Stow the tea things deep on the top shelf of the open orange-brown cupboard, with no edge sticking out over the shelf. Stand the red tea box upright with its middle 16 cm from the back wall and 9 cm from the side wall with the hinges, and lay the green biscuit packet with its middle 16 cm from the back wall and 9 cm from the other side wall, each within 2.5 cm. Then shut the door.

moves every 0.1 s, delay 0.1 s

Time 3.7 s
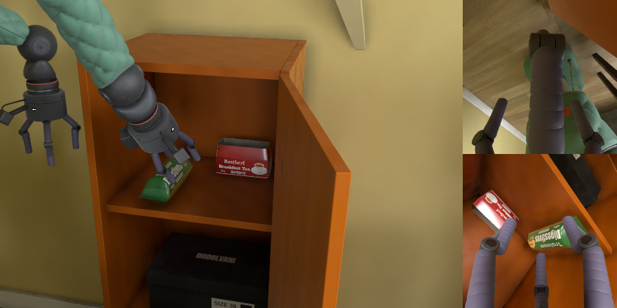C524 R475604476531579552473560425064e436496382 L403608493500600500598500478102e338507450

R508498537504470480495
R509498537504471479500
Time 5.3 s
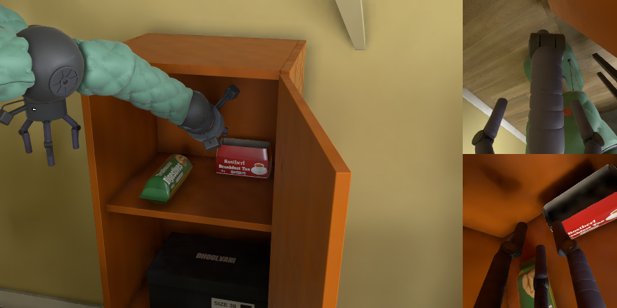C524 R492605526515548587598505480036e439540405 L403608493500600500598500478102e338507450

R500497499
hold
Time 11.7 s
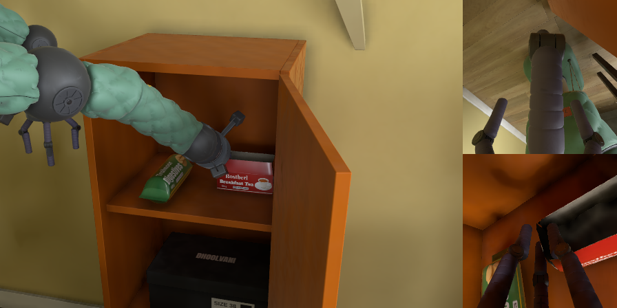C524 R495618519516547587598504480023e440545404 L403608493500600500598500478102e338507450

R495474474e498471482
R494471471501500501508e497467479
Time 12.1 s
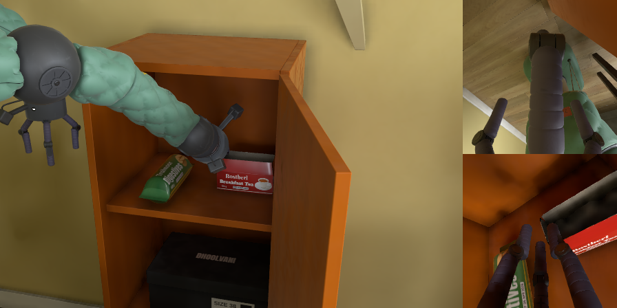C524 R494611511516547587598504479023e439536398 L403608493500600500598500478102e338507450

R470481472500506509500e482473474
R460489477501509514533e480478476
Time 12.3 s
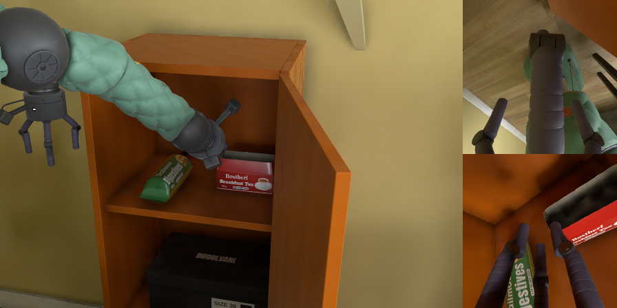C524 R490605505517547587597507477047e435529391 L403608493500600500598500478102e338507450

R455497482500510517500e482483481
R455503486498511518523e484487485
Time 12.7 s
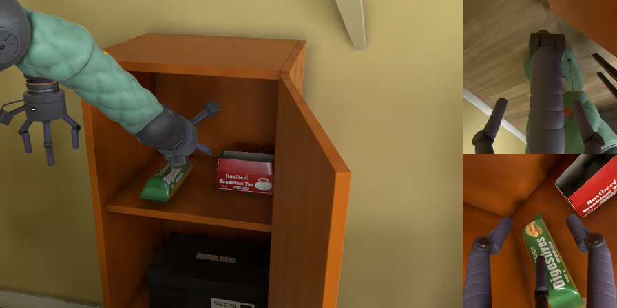C524 R475605499518551584590526465084e428523384 L403608493500600500598500478102e338507450

R467510494495510515500e494495497
R472510496495509513500
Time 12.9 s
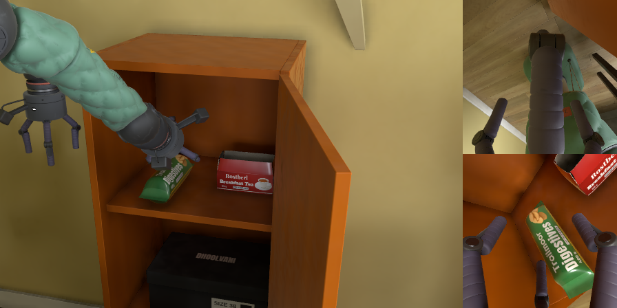C524 R470606498518554582585532459091e427523383 L403608493500600500597500478102e338507450

R482506497496506509500
hold
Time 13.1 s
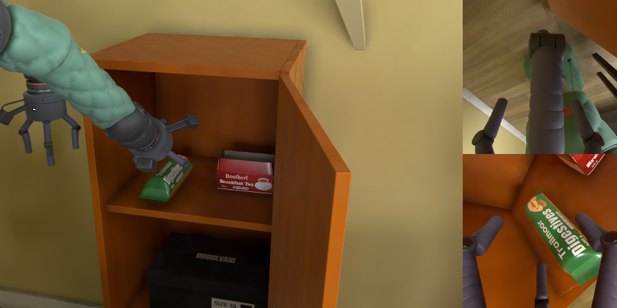C524 R464609497519559579579539452092e426522383 L403608493500600500598500478102e338507451

hold
hold
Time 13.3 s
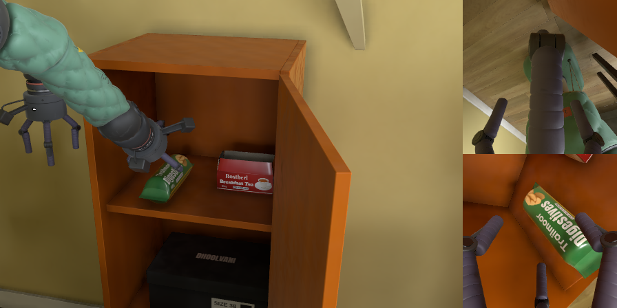C524 R463609497518560578577540451092e426522383 L403608493500600500598500478102e338507451

R500505509500499499500
R501513518500498499500
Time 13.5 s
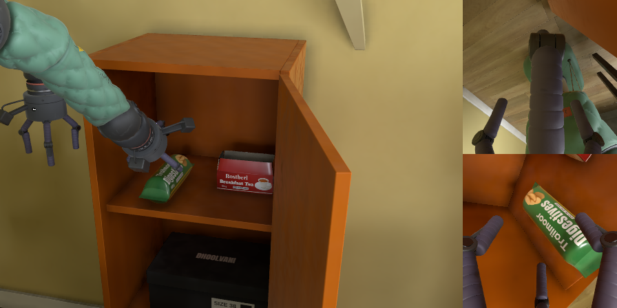C524 R463609497518560578577541451092e426521383 L403608493500600500598500478102e338507451

R503520526
R504522528500498500500
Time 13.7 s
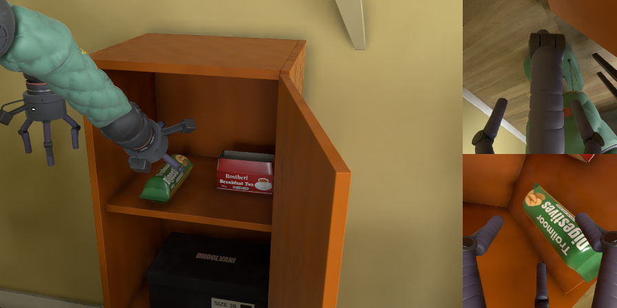C524 R463612501517560578578540452092e428525388 L403608493500600500598500478102e338507450

R503521525
R502519520e507519522
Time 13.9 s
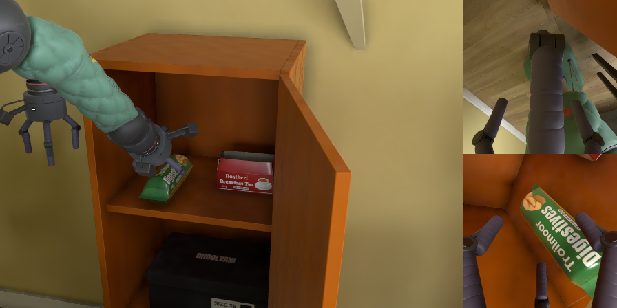C524 R464617506516560578578540452092e430529394 L403608493500600500598500478102e338507450

R501516514e505516517
R501513510501500499500e504513513
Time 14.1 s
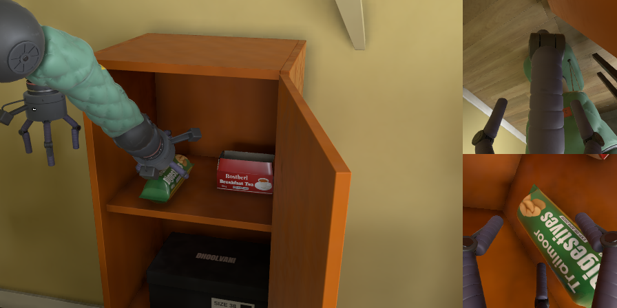C524 R465621510516561578578540453092e431532397 L403608493500600500598500478102e338507450

Re502509508
R500503502
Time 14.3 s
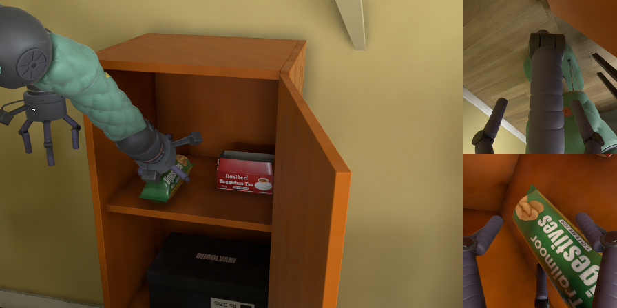C524 R465623511516560578579540453092e432533398 L403608493500600500598500478102e338507450

hold
R499498499500500500480
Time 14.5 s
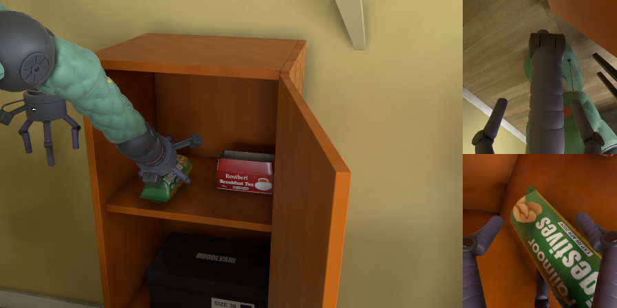C524 R465624512516560578579540453092e432534399 L403608493500600500598500478102e338507450

R499498499
hold
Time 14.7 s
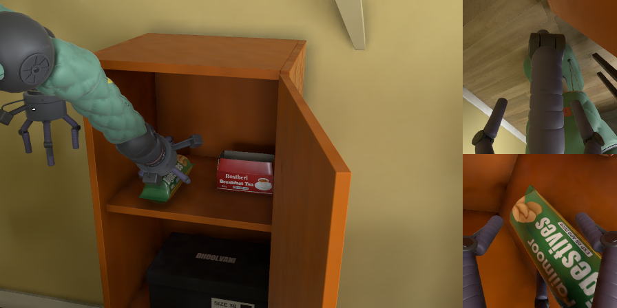C524 R465624512516560578579540453092e432534399 L403608493500600500598500478102e338507450

hold
hold
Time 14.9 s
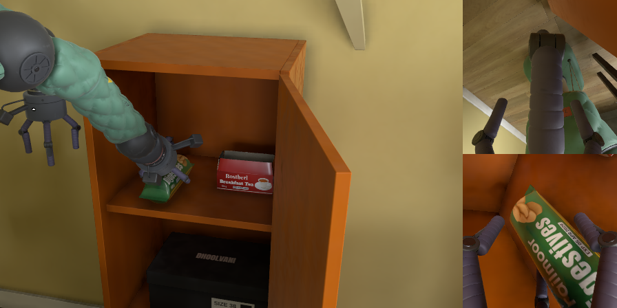C524 R465624512516560578579540453084e432534399 L403608493500600500598500478102e338507450

hold
hold
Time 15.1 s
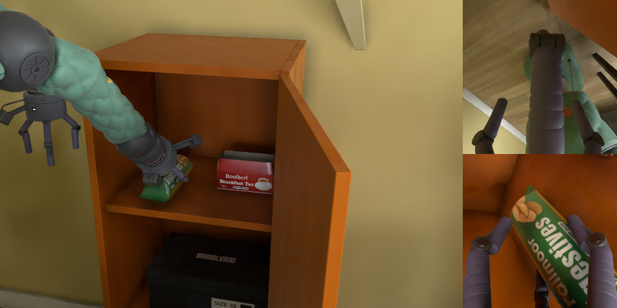C524 R465624512516560578579540453075e432534399 L403608493500600500598500478102e338507450

hold
R499490504
R498484511
R497483525
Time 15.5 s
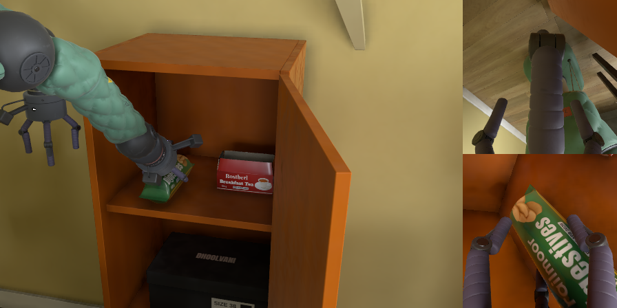C524 R465624512516560578579540453075e432533399 L403608493500600500598500478102e338507450

R494488536
R494496539
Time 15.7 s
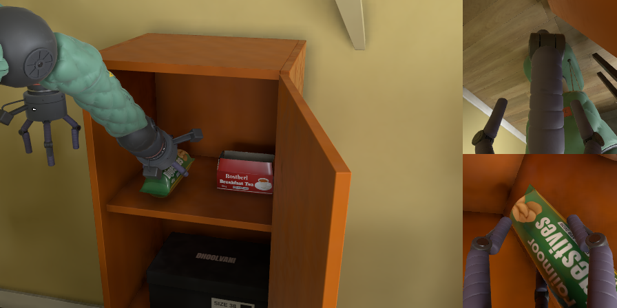C524 R465621516516560578579540453075e432532401 L403608493500600500598500478102e338507450

R494501534
R497505521
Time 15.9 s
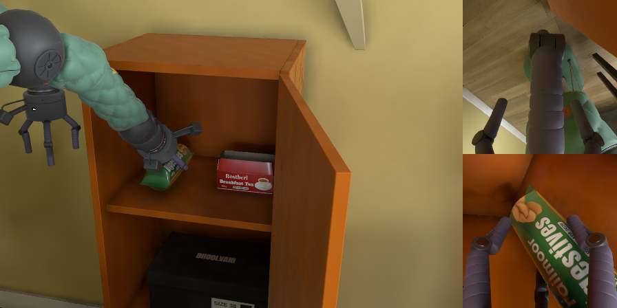C524 R464620523516560578579540453075e433534406 L403608493500600500598500478102e338507450

R498508509501500500513
R499506501
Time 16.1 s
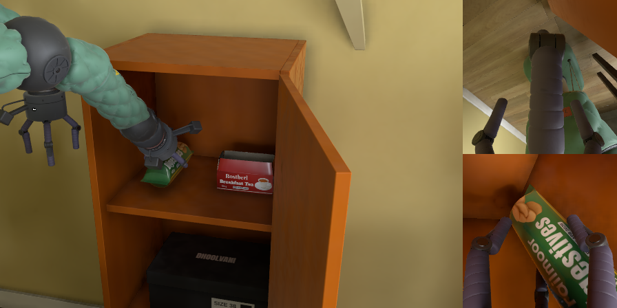C524 R464622528516560578579540453075e433538410 L403608493500600500597500478102e338507450

hold
hold
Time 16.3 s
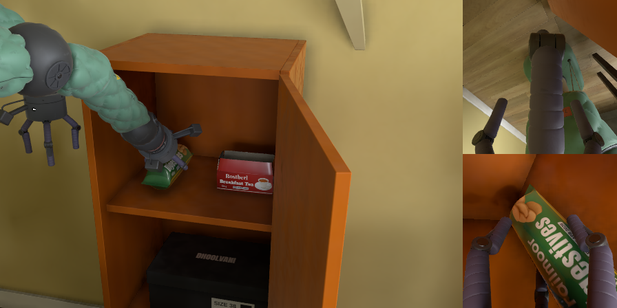C524 R464624529516560578579540453075e433539410 L403608493500600500598500478102e338507450

hold
hold
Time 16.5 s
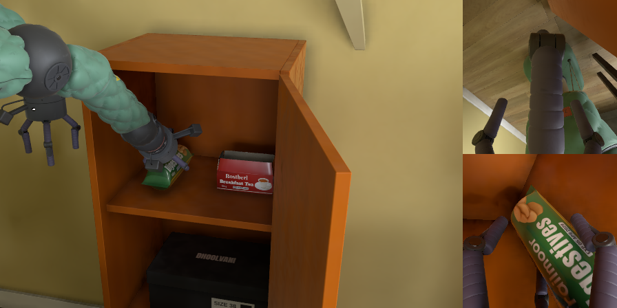C524 R464623529516560579579540453088e433539410 L403608493500600500598500478102e338507450

hold
hold
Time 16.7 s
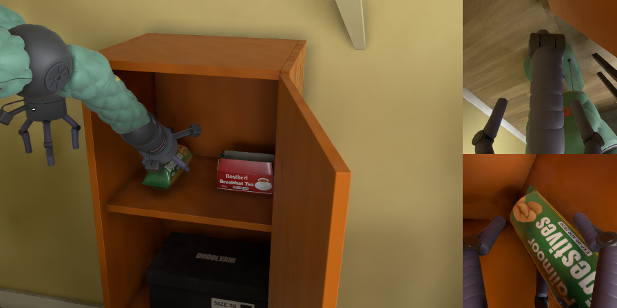C524 R464624529516560579579540453088e433539410 L403608493500600500598500478102e338507450

R497490491
R496480482
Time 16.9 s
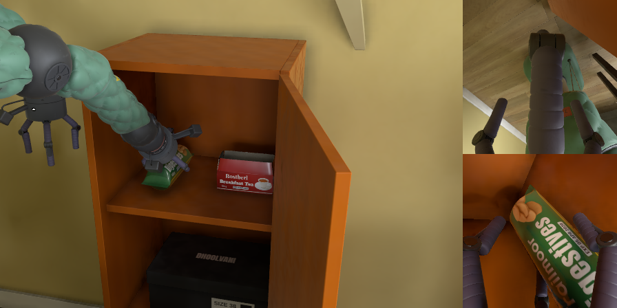C524 R464624529516560579579540453088e433539410 L403608493500600500598500478102e338507450

R494471473
R494468469500500499497
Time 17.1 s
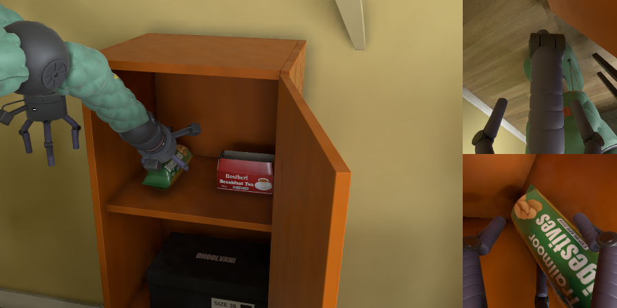C524 R463621526516560579579540453088e432537408 L403608493500600500597500478102e338507450

R496468464499500500500
R501469459499500500490
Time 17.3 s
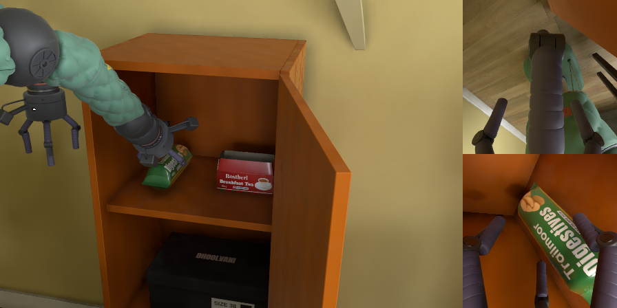C524 R462614519517559579579540453088e431529399 L403608493500600500598500478102e338507450

R509471451499500501500
R516474444499500502482
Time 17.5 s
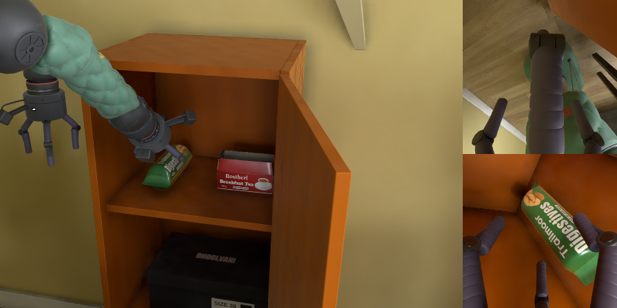C524 R463609512517560578579540453088e431522393 L403608493500600500598500478102e338507450

R520476440
R521477438499500502492
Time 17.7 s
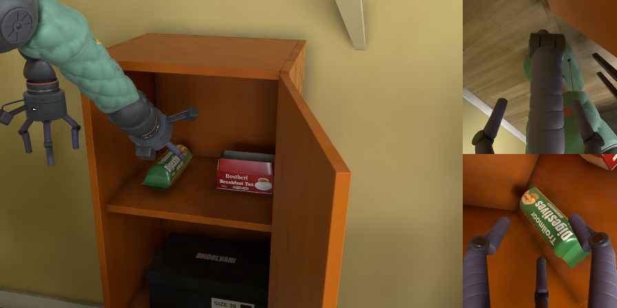C524 R466605502516560578578541453070e432513387 L403608493500600500598500478102e338507450

R522477438499500502500
R522477438499500502491
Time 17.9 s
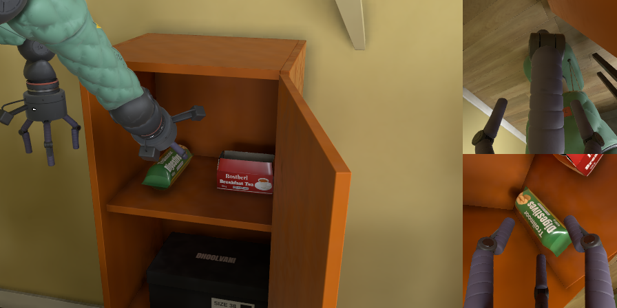C524 R468602494516560578578541453064e432509384 L403608493500600500598500478102e338507450

R522477438499499502500
R522476439499499502492
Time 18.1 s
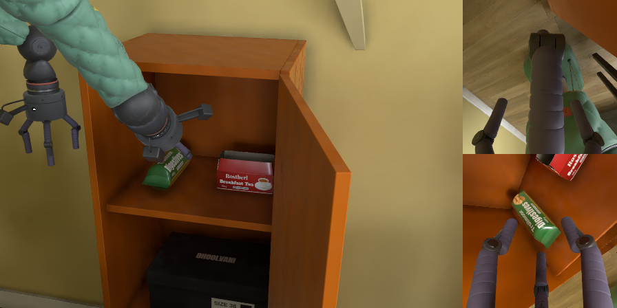C524 R473597480515561578577542452055e431499375 L403608493500600500598500478102e338507450

R522475440498500503500
R522473441498500503493
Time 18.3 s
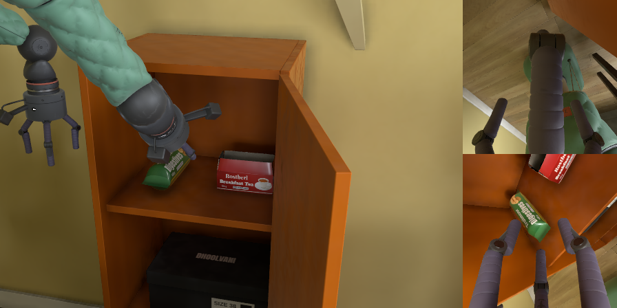C524 R476594472514561578577543453048e430496373 L403608493500600500598500478102e338507450

R523471441498500503500
R523469442498500503493
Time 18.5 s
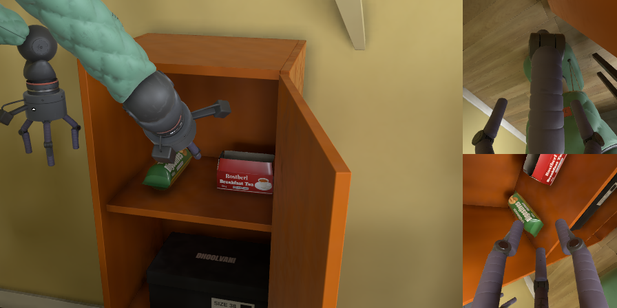C524 R480589462513562578576544452042e426492369 L403608493500600500598500478102e338507450

R524468443498500504500
R524466444498500504493
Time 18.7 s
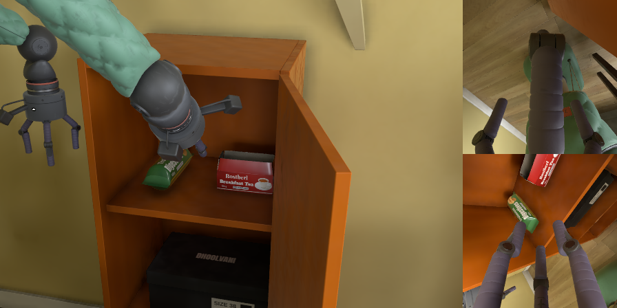C524 R484584451512562577576545452035e421490366 L403608493500600500598500478102e338507451

R525464446497501504500
R525462447497501504494
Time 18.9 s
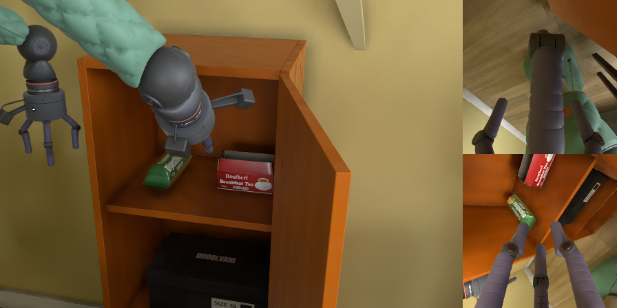C524 R489577439510563577574546452028e415487367 L403608493500600500598500478102e338507451

R525461447497500505500
R525460447498500505493
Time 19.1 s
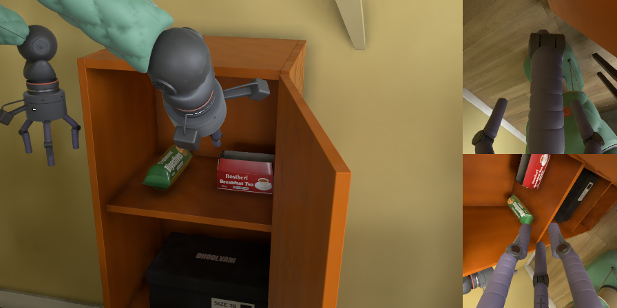C524 R494570430509565576573547450022e414486368 L403608493500600500598500478102e338507451

R525460447498500505500
R525461448498500504494
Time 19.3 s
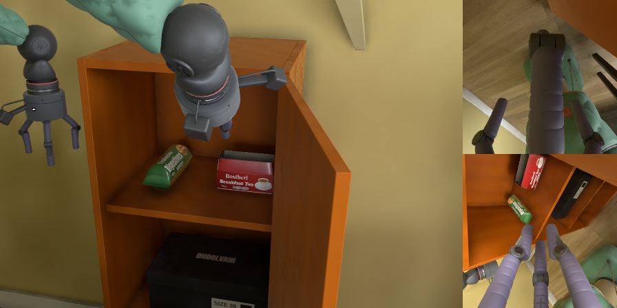C524 R498563421507566575571549450015e415486370 L403608493500600500598500478102e338507451

R525460448498500504500
R525461448498501504500
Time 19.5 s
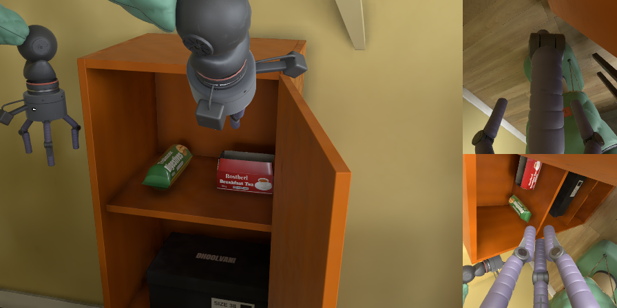C524 R502557411506567574570550449009e417486371 L403608493500600500598500478102e338507451

R527462448497501505500
R531464450497500505491
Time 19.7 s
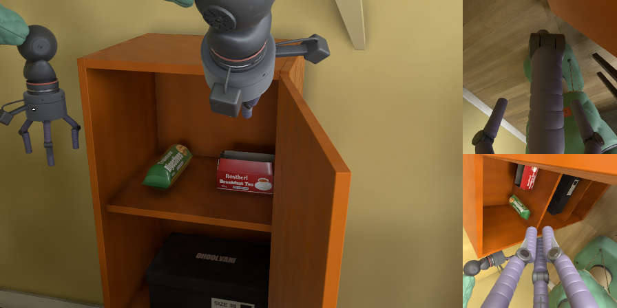C524 R506551405505567574569551449009e419486372 L403608493500600500598500478102e338507451

R539469454498500505500
R547475458498500504500
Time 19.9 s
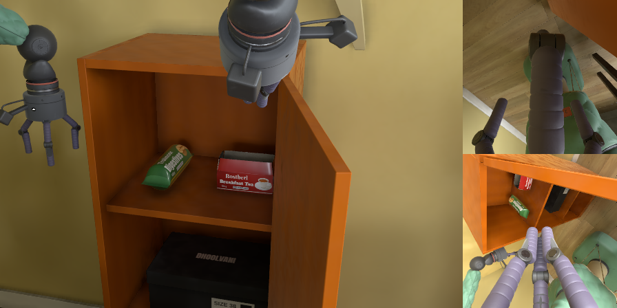C524 R511545396503569572567552448002e425488371 L403608493500600500598500478102e338507451

R555484466498501504500
R560493473498501504500
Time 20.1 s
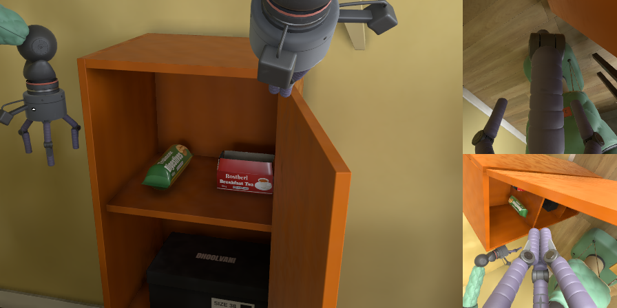C524 R518540388501570572566554447002e434491369 L403608493500600500598500478102e338507451

R558506480
R550519484499501502500
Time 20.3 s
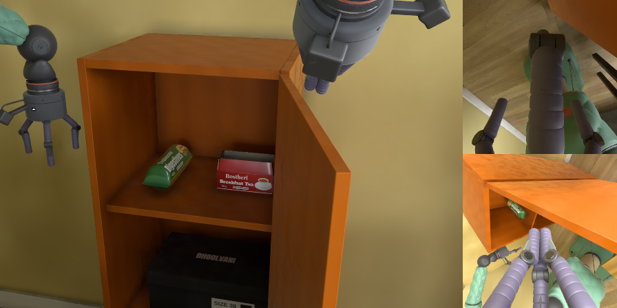C524 R529538383499571570564555446002e446497365 L403608493500600500598500478102e338507451

R532532489
R515539493500501501500
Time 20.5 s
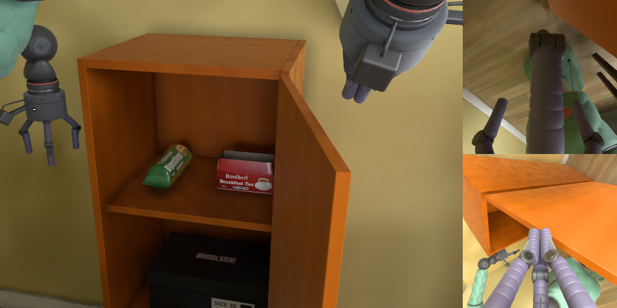C524 R538541380498572570563555445002e456504362 L403608493500600500597500478102e338507451

R502539497
R496533498
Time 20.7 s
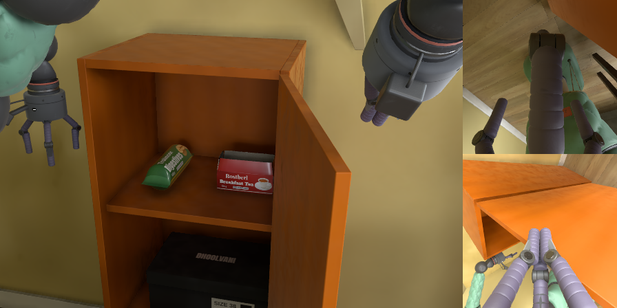C524 R542548378498571570562556445002e460508361 L403608493500600500597500478102e337507451

R496520498
R497509498499500500500
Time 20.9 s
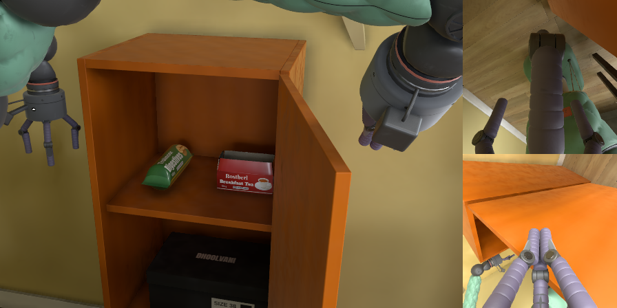C524 R542555378498571570562556445002e459508361 L403608493500600500598500478102e337507451

hold
hold
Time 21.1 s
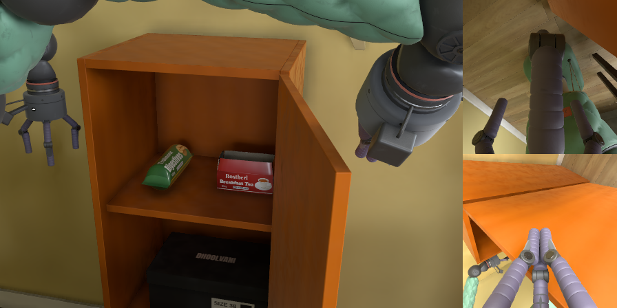C524 R542558378498572570562556445002e459508361 L403608493500600500598500478102e337507451

hold
R488499498
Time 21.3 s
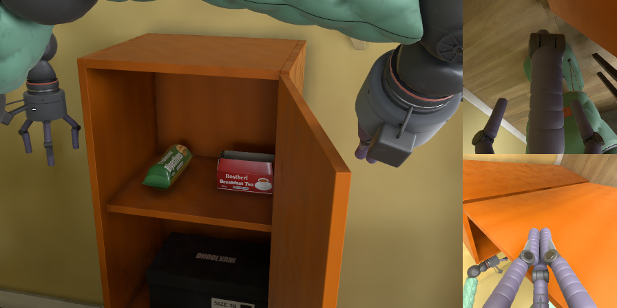C524 R541558378498572569562556445002e459507361 L403608493500600500598500478102e337507451

R476500496
R462500495501499500500
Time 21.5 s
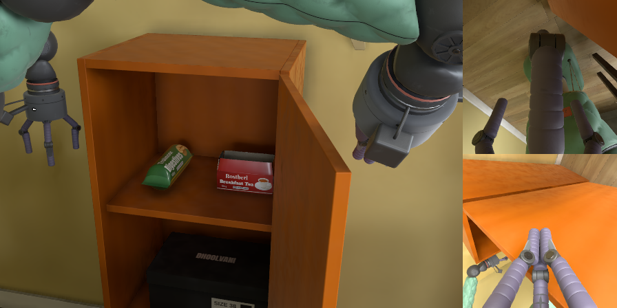C524 R540558378498572570562556445002e458507361 L403608493500600500598500478102e337507451

R452500495501498501500
R444500498500497502500
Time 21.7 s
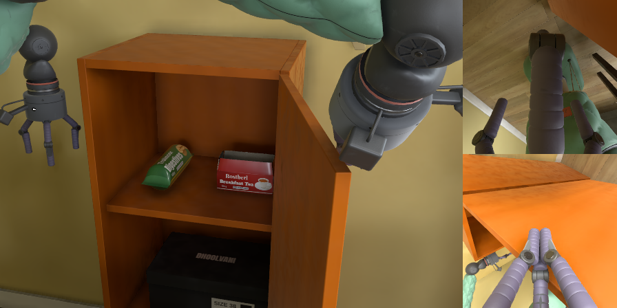C524 R531558377497571570562556445002e451501363 L403608493500600500598500478102e337507451

R437500501500497502500
R434498506500497502500
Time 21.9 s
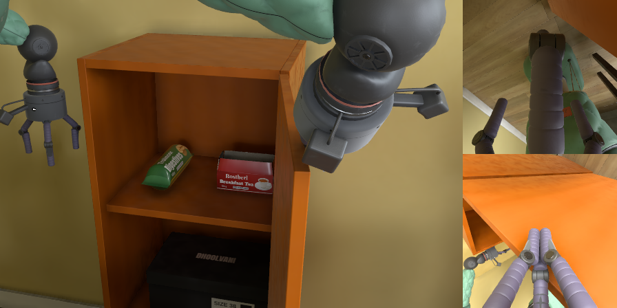C524 R523559377496571570562557446002e447498364 L403608493500600500598500478102e337507451

R433499510500496503500
R435498515499496503500
